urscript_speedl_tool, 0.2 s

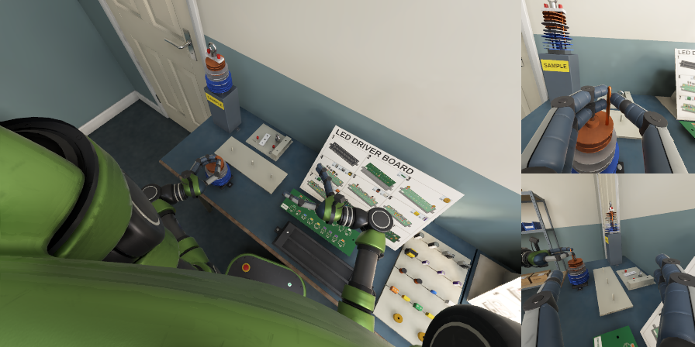R 140 627 296, -62 0 78, 78 0 62, 126, tips 0 -75 146, 12 74 147, -12 74 147. L -164 669 397, 58 -1 82, 82 4 -58, 2, tips 0 11 146, 12 -9 146, -12 -8 147. Camera 848, 0 89 46, 100 0 0

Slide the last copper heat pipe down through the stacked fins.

speedl(in_tool([0.000, 0.000, 0.000, 0.00, 0.00, 0.00]), a=5) # right
rq_move(0) # right
set_thumb([0.000, 0.000, 0.000]) # right
set_index([0.000, 0.000, 0.000]) # right
set_middle([0.000, 0.000, 0.000]) # right
speedl(in_tool([0.000, 0.000, 0.000, 0.00, 0.00, 0.00]), a=5) # left
rq_move(247) # left
set_thumb([0.000, 0.027, 0.005]) # left
set_index([0.000, -0.019, 0.003]) # left
set_middle([0.000, -0.026, 0.006]) # left
